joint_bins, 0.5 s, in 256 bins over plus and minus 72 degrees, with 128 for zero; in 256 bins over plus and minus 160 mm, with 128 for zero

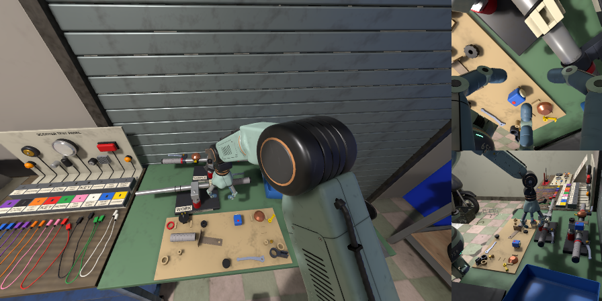R joints -23 32 94 -4 47 93, 475 209 133, 0 0 -100, 39 -92 0, 60, tips 0 -38 141, 33 19 140, -34 19 141. Torso joints 279. Base. Camera 57 207 740, 77 -2 -64, -3 -100 0

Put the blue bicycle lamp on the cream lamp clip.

135 122 164 126 98 153 111 128 127 128 128 128 128 128 128 128 128 128 128 128
